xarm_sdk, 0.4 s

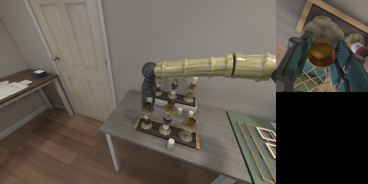R 667 81 223, 0 0 -100, 5 -100 0, 40. Base. Camera 136 20 695, 79 19 -58, 23 -97 0
arm.set_servo_cartesian([667.1, 81.4, 222.8, 180.0, 0.1, 3.0])
arm.set_gripper_position(302)
base.move(0.0, 0.0, 0.0)

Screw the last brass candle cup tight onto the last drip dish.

arm.set_servo_cartesian([667.1, 82.1, 222.6, 180.1, 0.2, -46.1])
arm.set_gripper_position(230)
